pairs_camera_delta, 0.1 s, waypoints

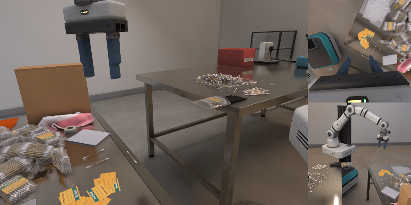R -105 -62 384, 4 95 32, -90 -11 43, 56. Camera 838, -4 -95 -31

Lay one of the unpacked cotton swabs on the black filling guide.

position x=-24 y=+41 z=+57 rotation rx=+0.1 ry=+2.4 rz=+1.0
